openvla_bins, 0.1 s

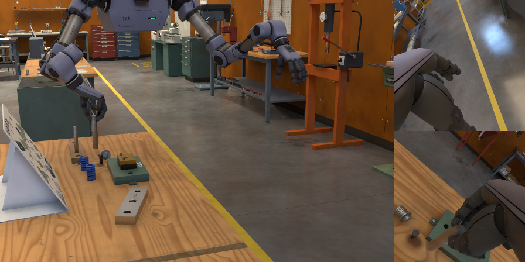R -377 -50 1744, 2 96 26, 91 -12 39, 12, tips 15 33 124, 22 60 125, 5 59 125, -12 42 56, -28 39 51. L 368 -213 1948, 2 97 25, -48 -21 85, 96, tips 15 12 123, 26 -105 124, 5 -106 125, -16 -106 122, -40 -102 103. Base. Camera 571, -1 -97 -25

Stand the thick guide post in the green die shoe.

141 129 115 128 140 132 0 128 128 128 128 128 128 128 128 128 128 128 128 128 128 128 128 128 128 128 128 128 255 128 128 128 128 128 128 128 128 128 128 128 128 128 128 128 128 128 128
